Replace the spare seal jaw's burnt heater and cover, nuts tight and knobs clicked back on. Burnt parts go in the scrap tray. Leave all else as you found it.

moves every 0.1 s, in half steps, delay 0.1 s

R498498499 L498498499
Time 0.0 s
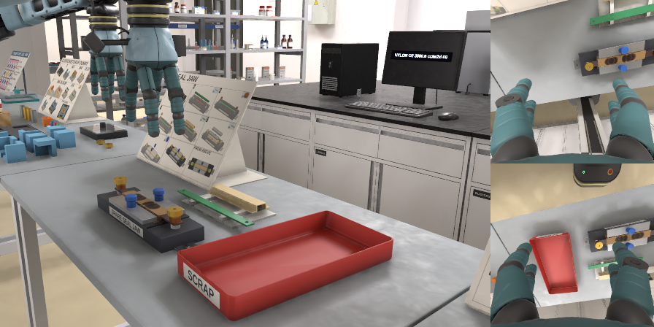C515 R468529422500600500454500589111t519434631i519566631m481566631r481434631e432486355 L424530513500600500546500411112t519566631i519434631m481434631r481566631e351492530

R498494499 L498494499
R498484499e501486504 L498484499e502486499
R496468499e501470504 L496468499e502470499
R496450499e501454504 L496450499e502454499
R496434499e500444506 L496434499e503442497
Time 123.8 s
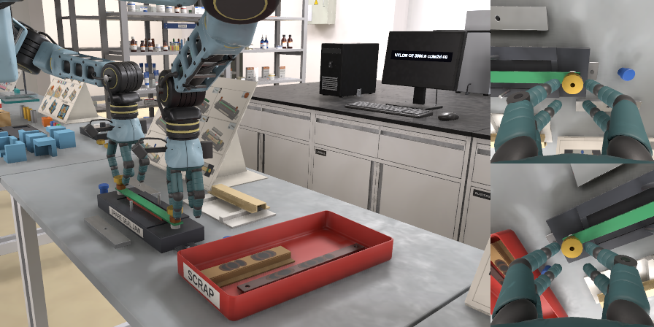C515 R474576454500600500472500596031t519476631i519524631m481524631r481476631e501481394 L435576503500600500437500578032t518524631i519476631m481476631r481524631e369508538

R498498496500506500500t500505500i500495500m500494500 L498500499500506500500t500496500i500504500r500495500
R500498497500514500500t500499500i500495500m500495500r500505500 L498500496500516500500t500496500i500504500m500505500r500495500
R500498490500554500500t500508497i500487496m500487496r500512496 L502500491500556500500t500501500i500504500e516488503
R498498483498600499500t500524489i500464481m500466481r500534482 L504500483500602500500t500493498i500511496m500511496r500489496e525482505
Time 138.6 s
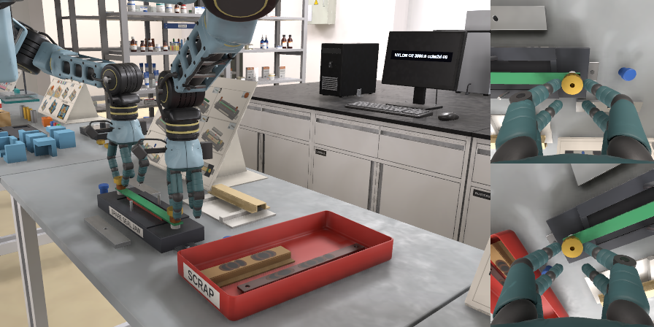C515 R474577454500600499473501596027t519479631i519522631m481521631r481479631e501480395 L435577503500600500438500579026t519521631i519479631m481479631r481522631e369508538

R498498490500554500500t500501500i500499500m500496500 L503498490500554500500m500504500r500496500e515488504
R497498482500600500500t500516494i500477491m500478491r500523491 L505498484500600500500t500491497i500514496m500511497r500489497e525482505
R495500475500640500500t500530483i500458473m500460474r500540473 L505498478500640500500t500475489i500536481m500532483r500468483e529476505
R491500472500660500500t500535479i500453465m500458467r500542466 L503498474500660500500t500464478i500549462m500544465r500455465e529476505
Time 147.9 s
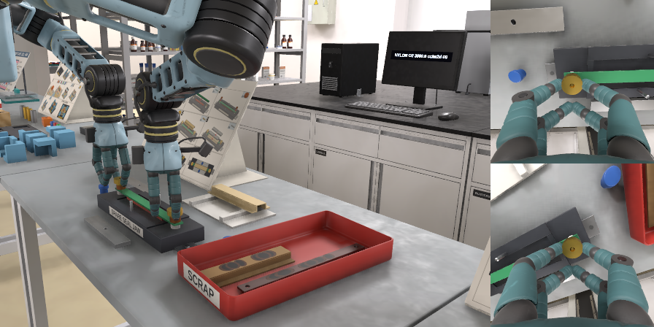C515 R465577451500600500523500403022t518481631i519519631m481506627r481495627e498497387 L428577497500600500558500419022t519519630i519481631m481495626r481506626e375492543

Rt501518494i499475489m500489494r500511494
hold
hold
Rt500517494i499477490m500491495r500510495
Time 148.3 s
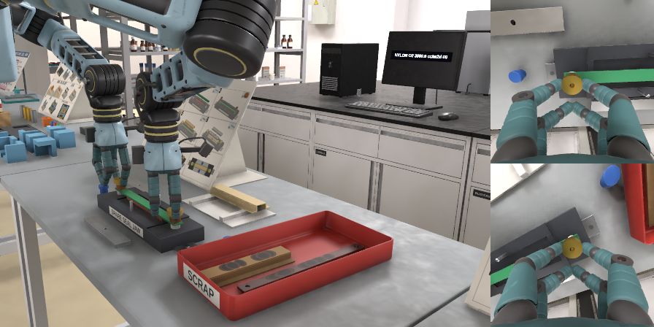C515 R465577451500600500522500402022t518481631i519519631m481506627r481495627e498497387 L428577497500600500558500418022t519519630i519481631m481495626r481506626e375492543

Rt500516494i499478491m500492496r500508496
Rt500515495i499479492m500493497r500507497 L501496498
Rt501514495i499480492m500494497r500506497
Ri499480492
Ri499481492m500495497r500506497
Ri499481492 Lt499481492m500513492r500487493
Rt500513496i499481493m500495498
Rt500514495i499480492m500494497
Rt500524489i499466481m500480488r500520487 L500498497501502498500t500471485i500543470m500526481r500474481
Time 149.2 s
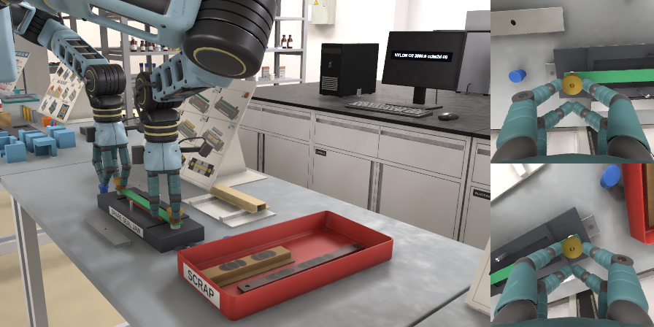C515 R465577451500600500522500403022t519481631i519520631m481507627r481494627e498497387 L428577497500600499558500418022t519519630i519481631m481495626r481506626e375492543

R498500499500504500500t500536478i499452462m500465470r500534469 L500498497501504498500t500462475i500551453m500536466r500464466
R499500502500520500500t501540472i500448452m500462462r500538461 L498498499501518498500i500552451m500536464r500464465
R499500504500546500500t501540473m500462462r500538461 L497496503500540500500t500460474i500552450m500537463r500463464
R498498509500570500500i500448451 L495496506500562500500t500461474
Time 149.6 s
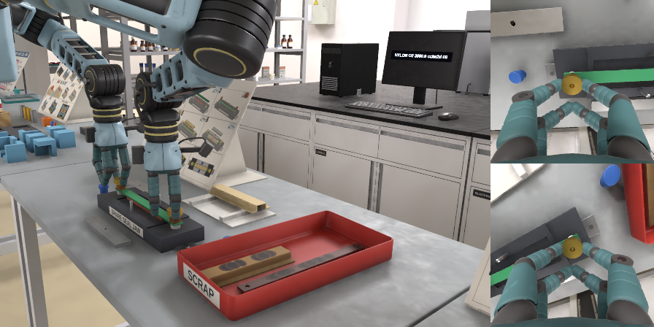C515 R465577452500600500520500402020t518482630i519519631m481505626r481496626e498497387 L428577497500600500556500417020t519518630i519481631m481496626r481505626e375492543

R500498510500588500500 L495496509500576500500
R501498511500596500500 L496496512500582500500
R504498511500598500500 L498496512500584500500
R504498508501584498500 L498496512500586500500
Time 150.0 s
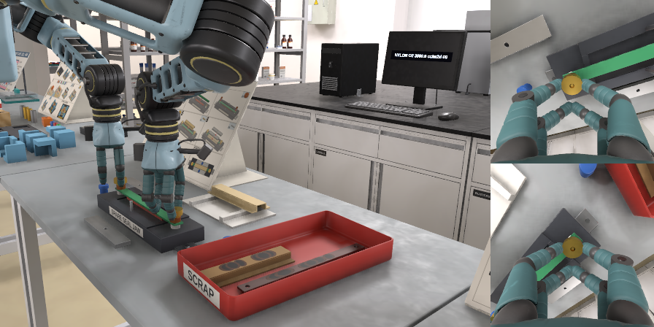C515 R465577453500600500482500402020t519482630i519519631m481505626r481496626e497499387 L427577498500600500525500403020t519518630i519481631m481496626r481505626e375490543

R503498505501556498500 L500496513500586500500
L501496511501574498500
L502496507501550498500
hold
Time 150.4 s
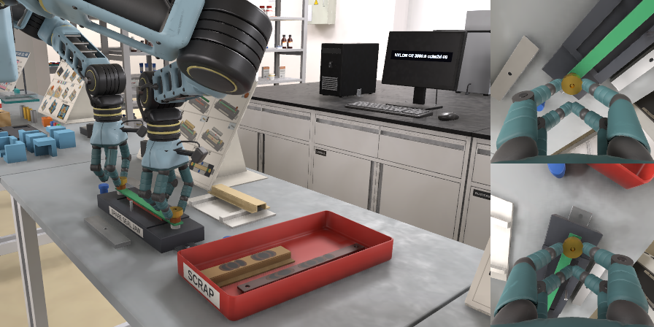C515 R466577455500600500450500414020t519482630i519519631m481505626r481496626e496502388 L427577500499600500483500401021t520518630i519481631m481496626r481505626e375488544

R498498499500504500500
L501496498
hold
hold
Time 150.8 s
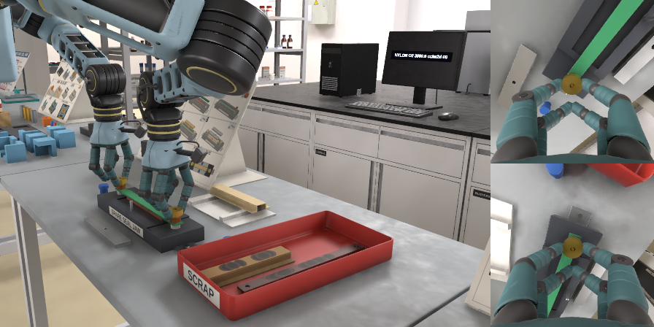C515 R466577455500600500448500414020t518482630i519519631m481505626r481496626e496502388 L427577501500600501472500404021t520518630i519481631m481496626r481505626e375487544

L498498499500500500500
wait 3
L498498499500500500500
hold
Rm500463462r500537461 Lt498461475i500552449m500536463r500464464
Rm500464462r500536461 Lm500535463r500465464
Rt500530484i500456470m500472476r500528475 Lt499471485i500544469m500527477r500473477
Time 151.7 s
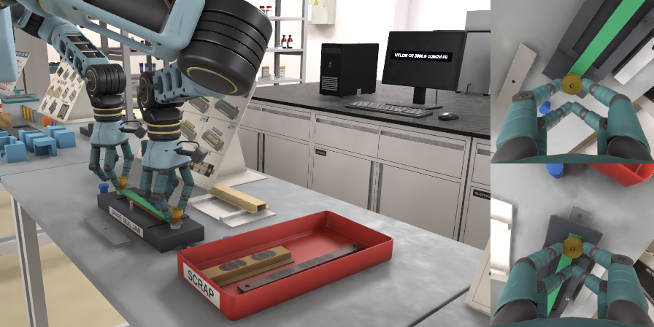C515 R466577455500600500448500414020t518482630i519519631m481505626r481496626e496502388 L427577501499600501473501404021t519518630i519481631m481496626r481505626e375487544

R498498499500504500500t500509497i500485495m500493495r500507495 L498498499t500491497i500515494m500507495r500493495
R498498499500506500500t500499500i500501500m500505500r500495500 L501496498498502499500t501501500i500499500m500495500r500505500
Rt501497500i500503500m500507501r500493501 Lt501503500i500497500m500493501r500507501
R498496499t501495500i500505500m500510501r500490501 L501494498t500505500i500495500m500490501r500510501
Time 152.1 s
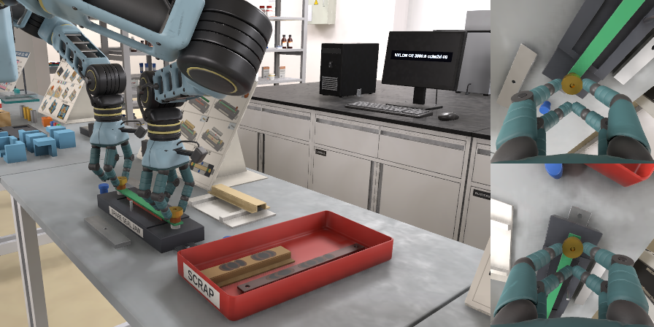C515 R466577455500600500447500415026t518480631i519522631m481508626r481492626e496502388 L427577501500600500473500404026t520521630i519479631m481492626r481508626e375487544

R500486497t501493500i500506500m500515503r500485503 L498482499t499506500i500495500m500486504r500514504
R500472497m500514504r500486504 L497470497500496500500i500497500m500486504r500513504
R503458503t500498500i500501500m500511503r500489503 L497464495502476501500t499501501i500499500r500511504
R507452513500502500500i500499500m500507502r500493502 L496464492500450503500m500494502
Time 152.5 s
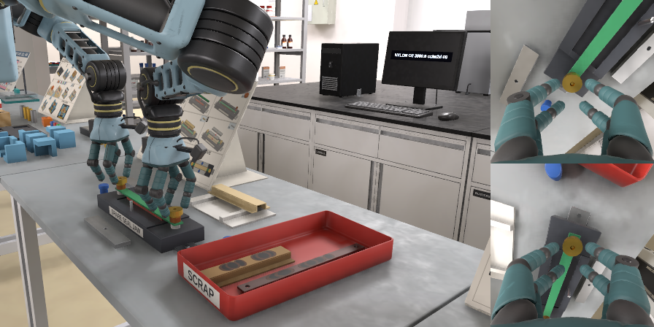C515 R466574455500600500446500416037t519473631i519527631m481523630r481477630e497501387 L427574501500600500475500403035t519526631i519475631m481478630r481522630e374486544

R522462536500506500500 L495470491499414507500m500497501
R539480560500510500500r500498501 L496476489500384510500t500499500
R557500585500516500500m500500501 L496484489497362513500e497510500
R568512601501520498500 L498488490496350512500e493514499
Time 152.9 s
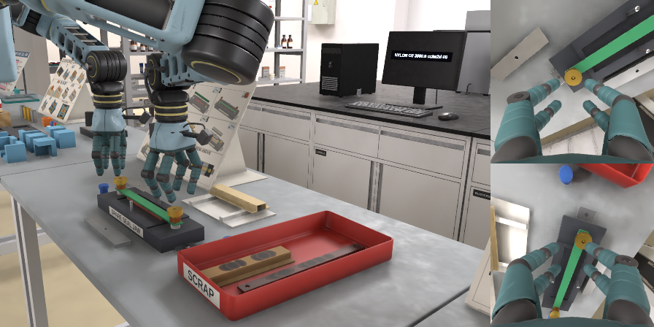C515 R471570462500600500443500418035t519474631i519526631m481526631r481474631e497499392 L427570499496600499526500404034t519525631i519475631m481475631r481525631e373487544

R576518610501526498500 L502490494493344512500e483514502
R577522614501528498500m500499500r500501500 L504492498490340510500r500499500e475512503
R579522615501530498500 L506492502489338507500
R577524614503530497500 L508492506488338506500
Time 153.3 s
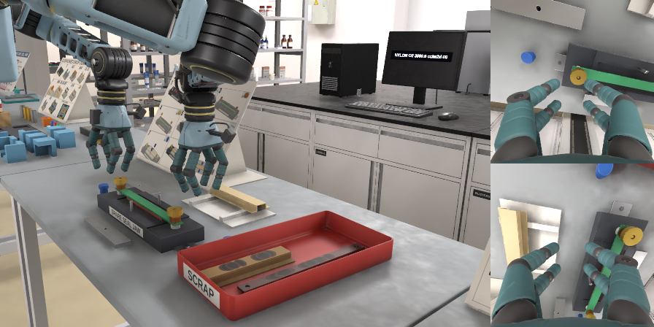C515 R481573477499600499433499425035t519474631i519526631m481526631r481474631e495500402 L427568499495599491583500445034t519525631i519475631m481475631r481525631e371488544

R577524611504526498500 L508492512487342503500
R574524606503522497500 L506492515487350500500
R562524589503516497500 L503492518490372497500
R547524566 L499492517493396497500
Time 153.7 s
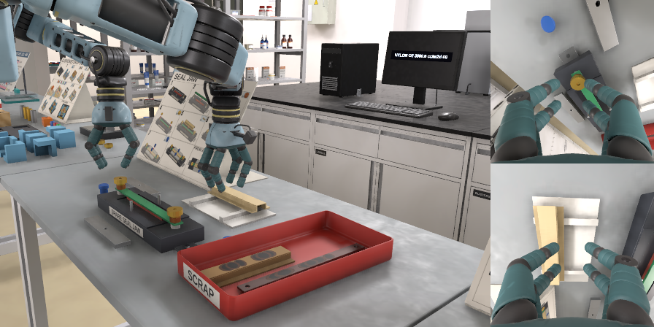C515 R494577496499600499423498436035t519474631i519526631m481525631r481474631e485502423 L429567501506598483595500531034t519525631i519475631m481475631r481524631e362490545

R527522537 L496494517494426498500
R515520517 L496494512497452497500
L497496507498474499500
R503508500
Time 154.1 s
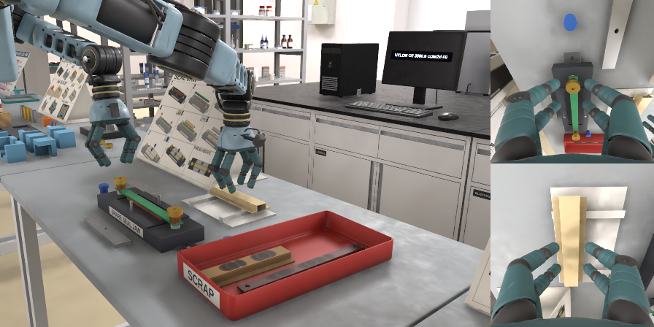C515 R497580501500600499422499437035t519474631i519526631m481525631r481474631e479502430 L429566503512598484580500559034t519525631i519475631m481475631r481524631e357490545

L498498499
hold
hold
hold
hold
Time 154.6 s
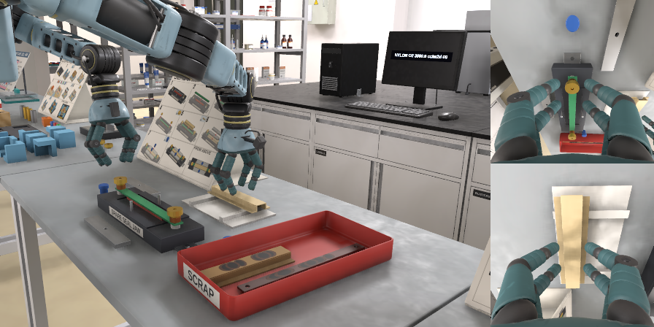C515 R498581501500600500422500437035t519474631i519526631m481525631r481474631e478502431 L428566504513598484579500562034t519525631i519475631m481475631r481524631e356490545

hold
R499498494
R501496493 L501500496
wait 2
R498498496
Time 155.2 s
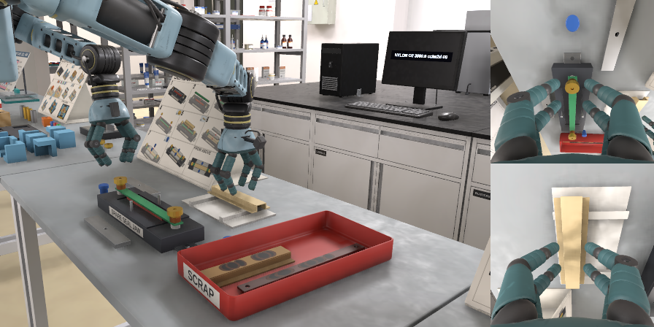C515 R498581501500600500422500437035t519474631i519526631m481525631r481474631e479502430 L428566504513598484579500562034t519525631i519475631m481475631r481524631e356490545

hold
hold
R497514497
R496526499502502501500
R496532499
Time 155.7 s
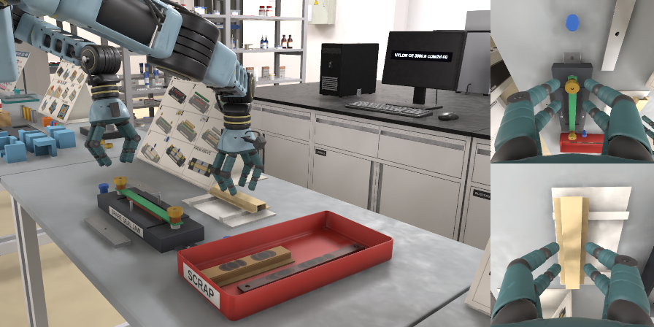C515 R498582501500600500422500437035t519474631i519526631m481525631r481474631e478503430 L429566503513598484579500562034t519525631i519475631m481475631r481524631e356490545

R497526497
R498516499
hold
hold
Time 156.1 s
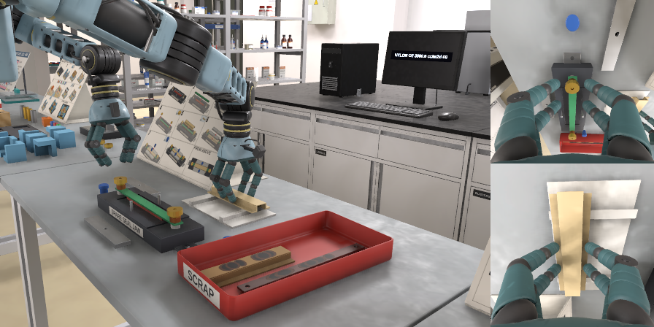C515 R498586501500600500421500438035t519474631i519526631m481525631r481474631e475504432 L429566503513598484579500562034t519525631i519475631m481475631r481524631e356490545

hold
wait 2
Rt500511500i500488500m500488500r500512500
R499498494500498500500
Rt500505500i500491500m500494500r500506500
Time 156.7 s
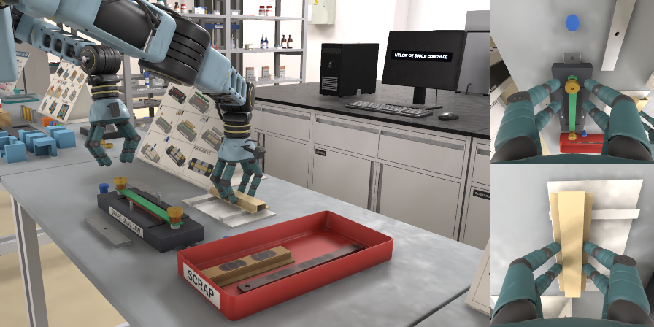C515 R498586501500600500422500438031t519476631i519524632m481524632r481476632e475504433 L429566503513598484579500562034t519525631i519475631m481475631r481524631e356490545

Rt500500499i500494497m500494497r500506497
Rt500504497i500488495m500488495r500512495
Rt500508496i500484493m500484493r500517493
Rt500508497m500484494
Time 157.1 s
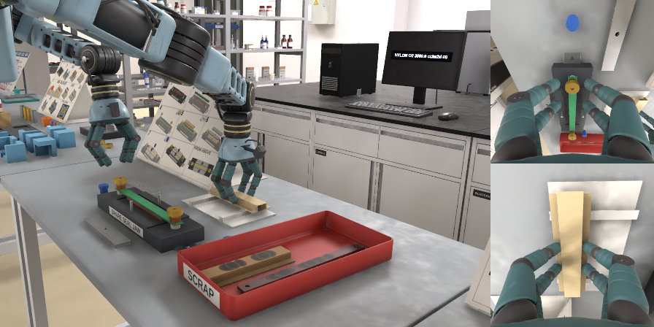C515 R498586501500600500422500437028t519478630i519523632m481523632r481475632e475504432 L429566503513598484579500562034t519525631i519475631m481475631r481524631e356490545

R498496496
R498484496
R497470495
R489452491
R475444483
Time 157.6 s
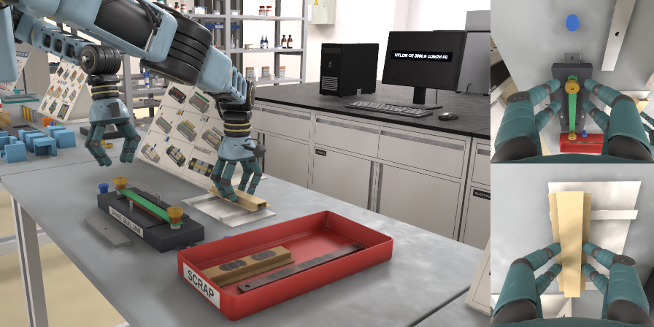C515 R497584501500600500422500437028t519479630i519523631m481523631r481475631e478503431 L429566504513598484579500562034t519525631i519475631m481475631r481524631e356490545

R447446467
R417456451
R392468436
R377476429
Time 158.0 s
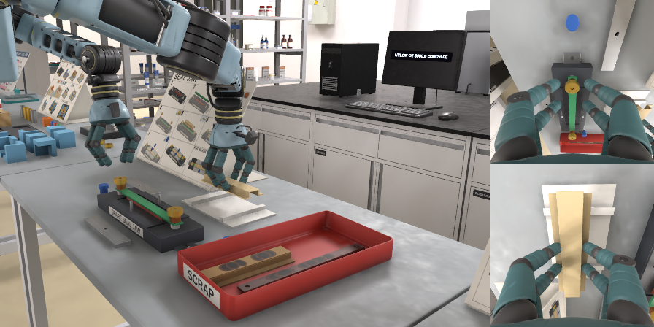C515 R492577498501600501422501437028t519479630i519523631m481523631r481475631e484502424 L429566503513598484579500562034t519525631i519475631m481475631r481524631e356490545

R370482426
R368484424499502502500
R370486426
R373486428
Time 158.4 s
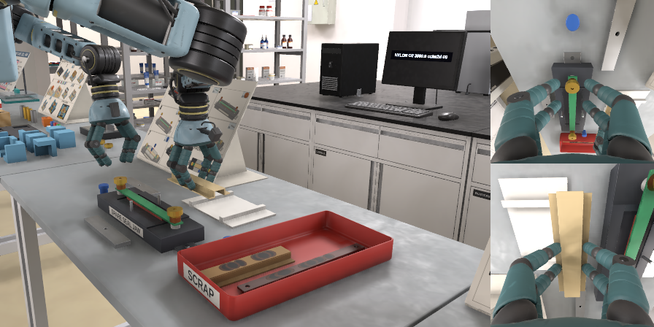C515 R473574488501600501422501437028t519479630i519523631m481523631r481475631e489503414 L429566503513598484579500562034t519525631i519475631m481475631r481524631e356490545

R387490437
R408496449
R435504463
R460510476
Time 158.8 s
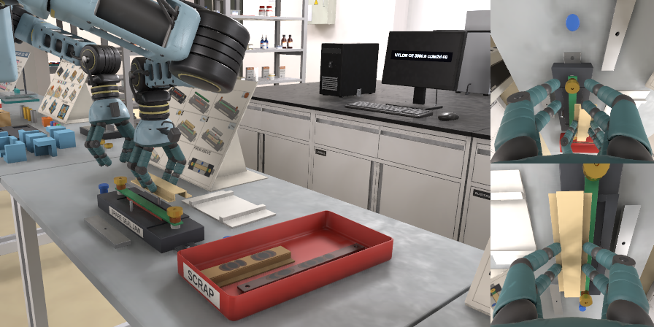C515 R456572478501600501421501438028t519479630i519523631m481523631r481475631e490505411 L429566503513598484579500562034t519525631i519475631m481475631r481524631e356490545

R477512487
R489510494
R495508496
hold
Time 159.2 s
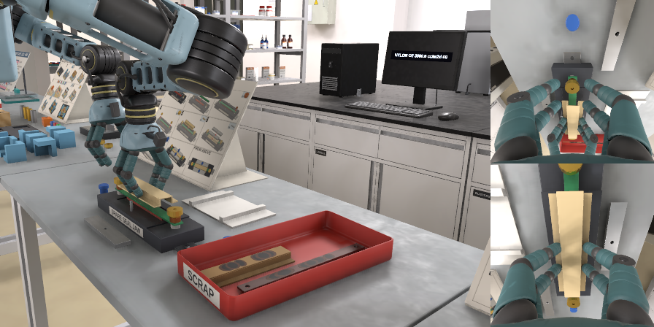C515 R451574476500600500421501438028t519479630i519523631m481523631r481475631e489506411 L429566503513598484579500562034t519525631i519475631m481475631r481524631e356490545

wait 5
R500498500
hold
hold
hold
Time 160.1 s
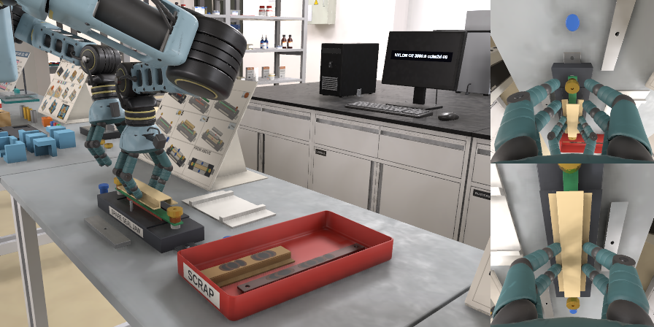C515 R451574476500600500422500438028t519479630i519523631m481523631r481475631e489507411 L429566503513598484579500562034t519525631i519475631m481475631r481524631e356490545

hold
R498502499
R497504497
R497508497500498500500
R497512497
R498514499
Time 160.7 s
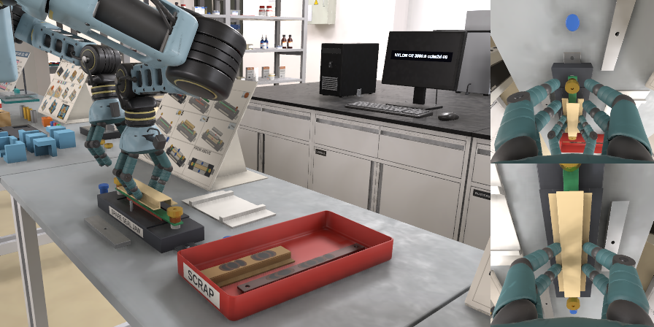C515 R450575476500600500422500438028t519479630i519523631m481523631r481475631e489507411 L429566503513598484579500562034t519525631i519475631m481475631r481524631e356490545

R500514497
R500514497
R500514497
R500514497
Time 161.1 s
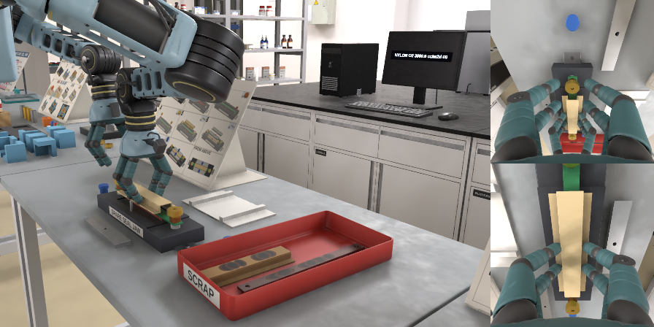C515 R450577476500600500422500437028t519479630i519523631m481523631r481475631e488508411 L429566503513598484579500562034t519525631i519475631m481475631r481524631e356490545

R500514497
R500514497
R500514497
R500514497
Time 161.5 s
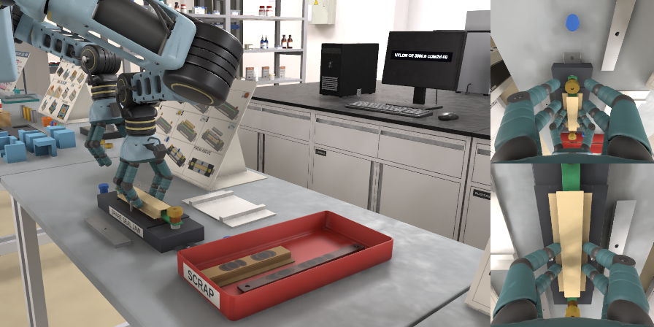C515 R450580476500600500422500437028t519479630i519523631m481523631r481475631e488509411 L429566503513598484579500562034t519525631i519475631m481475631r481524631e356490545

R498514499
hold
hold
R500502497
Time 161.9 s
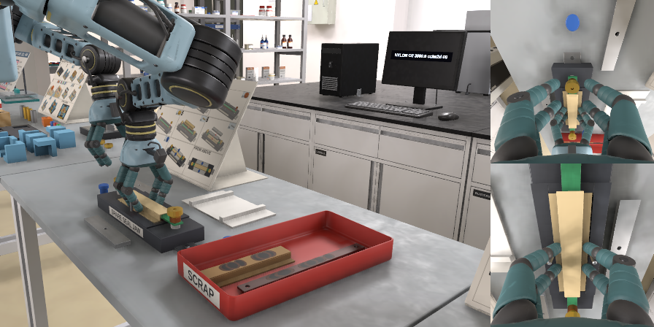C515 R450582476500600500422500437028t519479630i519523631m481523631r481475631e487509411 L429566503513598484579500562034t519525631i519475631m481475631r481524631e356490545

hold
R500498497
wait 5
L499502504
R500500497500498500500t500505499i500487496m500487496r500515496 L498504512
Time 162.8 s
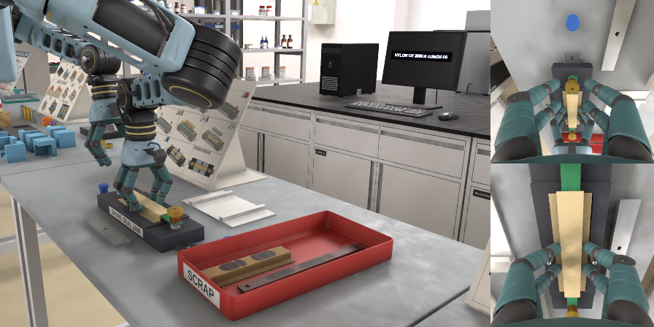C515 R450582476500600500422500437028t519479630i519523631m481523631r481475631e487510411 L429566503513598484579500562034t519525631i519475631m481475631r481524631e356490545

Rt500501500i500494498m500494498r500508498 L499508527
R500498497t500498501i500500499m500500499r500502500 L499512540
R500486497t500497501i500501500m500501500r500501500 L498518557
R498472499i500501500 L497524570498500499500
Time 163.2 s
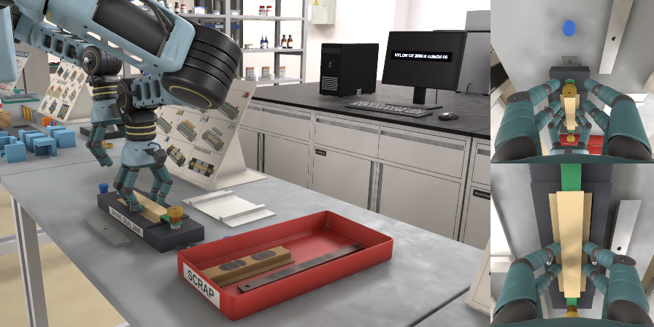C515 R450582476500600500423500437030t519477631i519524631m481524631r481475631e487509411 L428568508513598484579500562034t519525631i519475631m481475631r481524631e354490545

R499458504 L497528583
R499452517502500501500 L498528588497500497500
R502462542505500504500 L497530593
R502480571508500506500 L496530594498498496500
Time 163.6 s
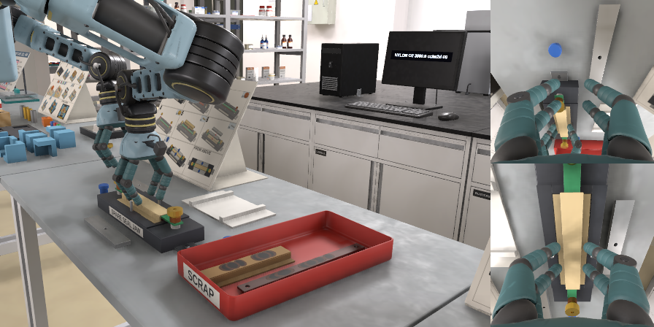C515 R450577477500600500423500437032t519476631i519524631m481524631r481476631e488508412 L428572518513598483579500562034t519525631i519475631m481475631r481524631e352490545

R502500599512500510500 L496530594498498496500
R502512618517500514500 L497530593
R504518629522500518500 L497530593498500496500
R504520632525502517500 L496530587
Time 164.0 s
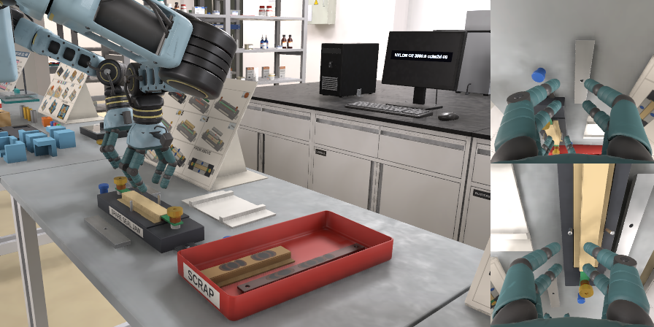C515 R451576490495600505423499437032t519476631i519524631m481524631r481476631e485507418 L428576533515597481578500562034t519525631i519475631m481475631r481524631e350491545

R505522630523502516500 L498528576
R506524623521502512500 L498524563
R504528601515500510500 L498522544
R502532571512500504500 L499520527
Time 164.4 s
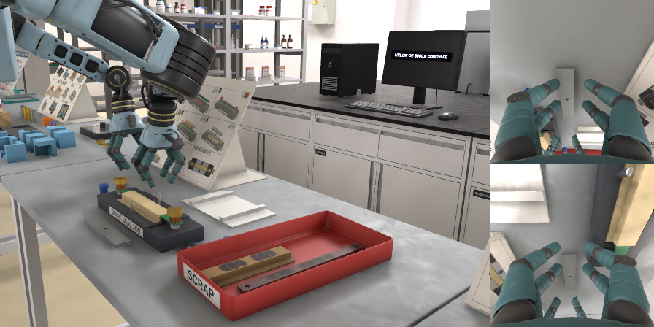C515 R451579513486598516422499437032t519476631i519524631m481524631r481476631e472509431 L428581547516597480579500562034t519525631i519475631m481475631r481524631e352493544

R500530541 L498518512
R501526518 L500512503
L498508499
R501510498503502500500
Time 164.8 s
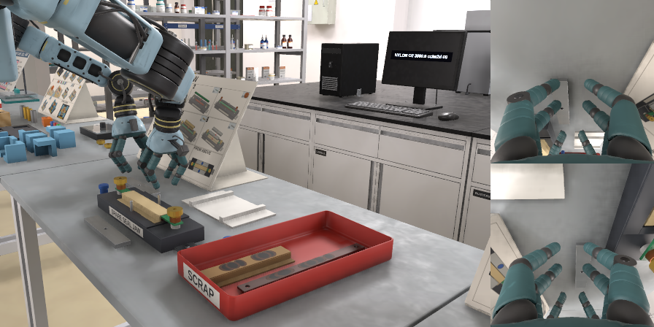C515 R451584520484597519422499437032t519476631i519524631m481524631r481476631e467510435 L428584549516597480579500562034t519525631i519475631m481475631r481524631e353494544

hold
R500500497
L500498497
hold
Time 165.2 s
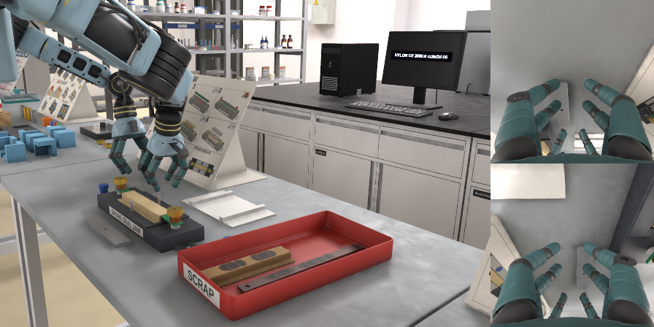C515 R451585520484597520422500438032t519476631i519524631m481524631r481476631e466510435 L427585549516597480579500562034t519525631i519475631m481475631r481524631e353494544

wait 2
R497510497 L500510497
R497520497 L497518497
R497522497 L497522497
R497518497500498500500 L498518499500498500500
R497510500 L502512494
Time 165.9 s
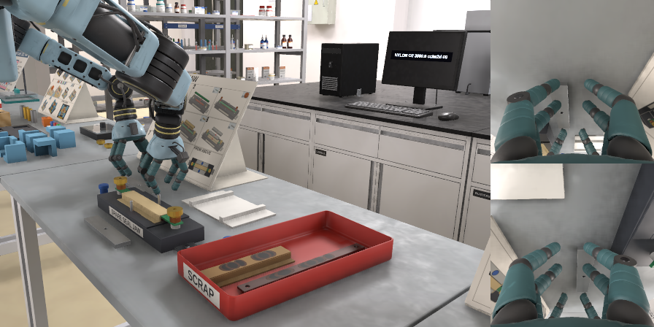C515 R451587520484597520422500438032t519476631i519524631m481524631r481476631e465511436 L427587549516597480579500562034t519525631i519475631m481475631r481524631e354495544

R495506503 L505506491
R493502505 L506502489500500500500
R491498505 L506498489
R492498504 L505498491
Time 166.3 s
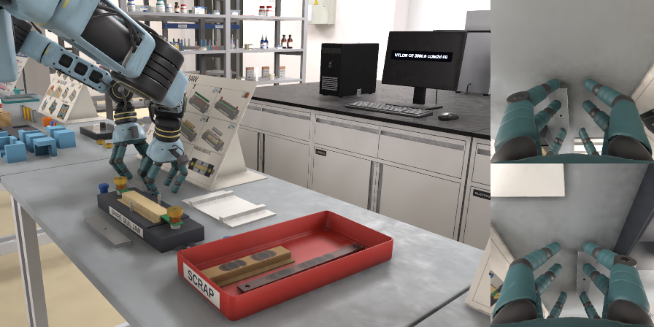C515 R451589521484597520422500437032t519476631i519524631m481524631r481476631e463511437 L428589549516597480578500562034t519525631i519475631m481475631r481524631e355496544

Li500501500
R494492501 L502492494
R496482499 L503482493e500488503
R496466499 L503466493
